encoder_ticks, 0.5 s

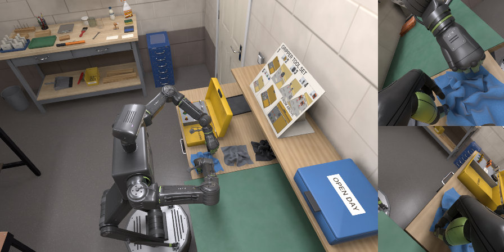R joints 87 10 -118 93 104 -30 -30, 366 88 15, 1 -5 -100, -19 98 -5, 0, tips 14 39 125, 17 48 125, 7 45 63, -10 43 56, -22 42 51. L joints 93 52 -114 100 112 -41 -42, 460 175 79, -1 5 -100, -25 97 5, 3, tips 15 -33 124, 16 -60 125, 6 -43 75, -10 -40 66, -21 -39 59. Torso joints 423. Base. Camera 228 -790 1397, 8 68 -73, 98 -17 -6
3043,2161,700,3108,3229,1711,1712,0,14,39,125,17,48,125,7,45,63,-10,43,56,-22,42,51,3111,2638,755,3185,3320,1586,1571,3,15,-33,124,16,-60,125,6,-43,75,-10,-40,66,-21,-39,59,423,0,0,2048

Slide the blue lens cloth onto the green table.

3043,2160,700,3108,3228,1711,1713,0,16,52,121,18,40,121,7,45,63,-11,42,56,-21,41,51,3156,2487,646,3166,3107,1746,2019,3,15,-33,124,15,-60,125,6,-43,75,-10,-41,66,-21,-39,60,424,0,0,2048
